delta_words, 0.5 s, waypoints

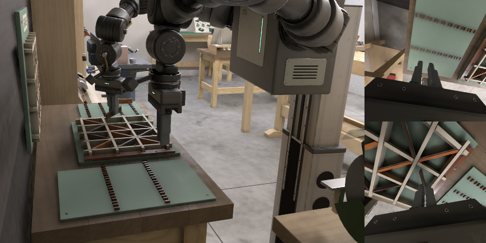R -229 380 1302, 4 100 9, -89 0 45, 6. L -32 302 825, 0 100 0, -33 0 95, 15. Camera 437, 1 30 95, 100 -4 0

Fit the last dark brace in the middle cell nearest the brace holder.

R right 5 down 7 near 9 tipaway 0 close 6 L right 0
